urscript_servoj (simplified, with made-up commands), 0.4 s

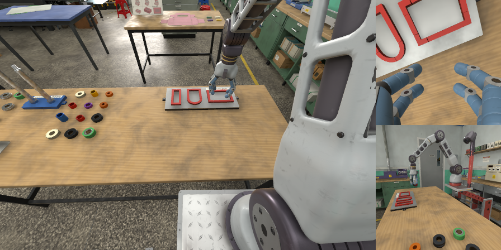R joints -2 29 107 1 45 111, 805 25 145, 0 1 -100, -34 -94 -1, 49, tips 18 -32 147, 18 32 147, -18 32 147, -18 -33 147. Torso joints 423. Base. Head 0 53. Camera 280 189 566, 60 0 -80, -1 -100 0
servoj([-0.0404, 0.5001, 1.8638, 0.0206, 0.7813, 1.9427])
rq_move(156)
set_thumb([0.018, -0.032, 0.147])
set_index([0.018, 0.032, 0.147])
set_middle([-0.018, 0.032, 0.147])
set_ring([-0.018, -0.033, 0.147])
set_torso([0.423])
set_base([0.000, 0.000, 0.0000])
set_head([-0.0070, 0.9225])

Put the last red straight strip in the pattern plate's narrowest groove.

servoj([0.1560, 0.4209, 2.0027, 0.0042, 0.7281, 1.9238])
set_thumb([0.018, -0.033, 0.147])
set_head([-0.0093, 0.9228])
